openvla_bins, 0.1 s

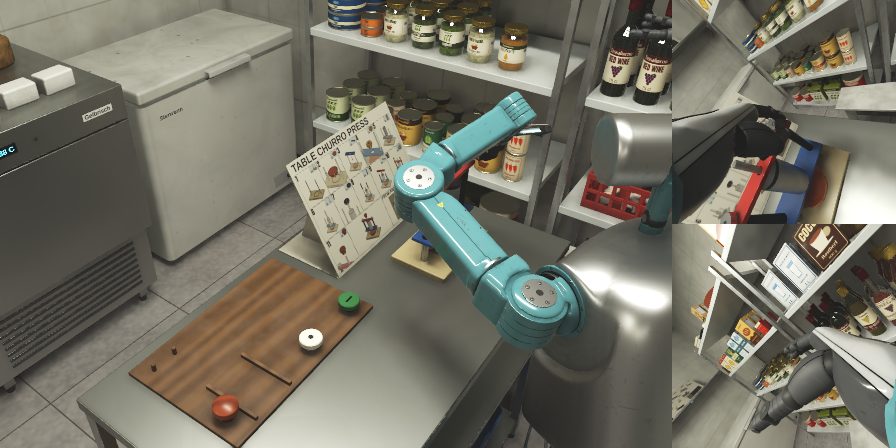R 653 -420 1326, -81 -37 46, 58 -46 67, 96, tips 15 -12 123, 21 106 124, 4 106 125. L 341 -128 1460, 0 80 60, 33 56 -76, 0, tips 33 -78 95, 33 -113 120, 6 -41 64. Base. Camera 991, 0 -81 -59

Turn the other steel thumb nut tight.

128 128 128 128 128 128 255 128 128 128 128 128 128 128 128 128 127 129 127 128 128 128 0 128 128 128 127 130 129 128 128 128 128 128 128
